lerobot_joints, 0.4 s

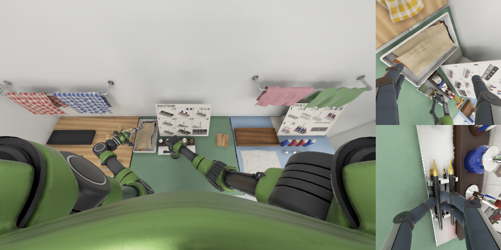R joints -48 10 61 15 -86 44, 364 92 33, 32 1 -95, 95 2 32, 6, tips 0 -12 145, 12 11 147, -12 11 147. L joints 51 -7 93 74 -87 83, 435 370 187, 47 -32 -83, 64 -53 56, 126, tips 0 75 145, 12 -74 147, -12 -74 147. Torso joints 833. Base. Head 0 63. Camera 96 2 1019, 46 0 -89, 0 -100 0
{"right_j1.pos": -48.3, "right_j2.pos": 10.5, "right_j3.pos": 60.7, "right_j4.pos": 15.3, "right_j5.pos": -85.9, "right_j6.pos": 43.7, "right_grip.pos": 4, "right_thumb_x.pos": 0.0, "right_thumb_y.pos": -11.9, "right_thumb_z.pos": 145.5, "right_index_x.pos": 11.5, "right_index_y.pos": 10.9, "right_index_z.pos": 146.8, "right_middle_x.pos": -11.5, "right_middle_y.pos": 10.7, "right_middle_z.pos": 146.5, "left_j1.pos": 51.3, "left_j2.pos": -7.4, "left_j3.pos": 92.7, "left_j4.pos": 74.3, "left_j5.pos": -87.3, "left_j6.pos": 83.1, "left_grip.pos": 100, "left_thumb_x.pos": 0.0, "left_thumb_y.pos": 75.4, "left_thumb_z.pos": 145.5, "left_index_x.pos": 11.5, "left_index_y.pos": -74.3, "left_index_z.pos": 146.5, "left_middle_x.pos": -11.5, "left_middle_y.pos": -74.2, "left_middle_z.pos": 146.6, "t1.pos": 833.3, "forward.pos": 0.0, "left.pos": 0.0, "turn_left.pos": 0.0, "pan.pos": 0.1, "tilt.pos": 62.7}

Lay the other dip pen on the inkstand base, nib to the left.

{"right_j1.pos": -48.3, "right_j2.pos": 10.5, "right_j3.pos": 60.7, "right_j4.pos": 15.3, "right_j5.pos": -86.0, "right_j6.pos": 43.7, "right_grip.pos": 11, "right_thumb_x.pos": 0.0, "right_thumb_y.pos": -15.9, "right_thumb_z.pos": 145.9, "right_index_x.pos": 11.5, "right_index_y.pos": 15.7, "right_index_z.pos": 147.1, "right_middle_x.pos": -11.5, "right_middle_y.pos": 15.1, "right_middle_z.pos": 146.9, "left_j1.pos": 51.3, "left_j2.pos": -7.4, "left_j3.pos": 92.7, "left_j4.pos": 74.3, "left_j5.pos": -87.3, "left_j6.pos": 83.1, "left_grip.pos": 100, "left_thumb_x.pos": 0.0, "left_thumb_y.pos": 75.2, "left_thumb_z.pos": 145.0, "left_index_x.pos": 11.5, "left_index_y.pos": -73.5, "left_index_z.pos": 146.4, "left_middle_x.pos": -11.5, "left_middle_y.pos": -74.1, "left_middle_z.pos": 146.7, "t1.pos": 833.3, "forward.pos": -0.2, "left.pos": -0.1, "turn_left.pos": 0.0, "pan.pos": 0.1, "tilt.pos": 62.7}
